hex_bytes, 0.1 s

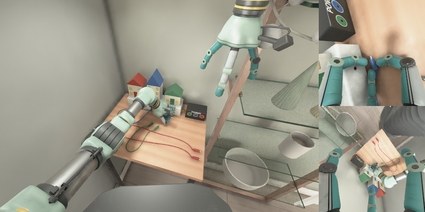R 188 204 344, 1 100 0, -100 1 -4, 142, tips 0 -82 147, 71 41 147, -71 41 147. L 59 603 553, 53 83 19, -9 28 -95, 23, tips 0 20 133, 17 -10 133, -17 -10 132. Base. Head -2 43. Camera 611, 0 68 73, 100 0 0

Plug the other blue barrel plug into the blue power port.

8008008008008008000008008008008008008008008008007F08337ED7D37EE816D5B800800800800800800800800800800800800800800
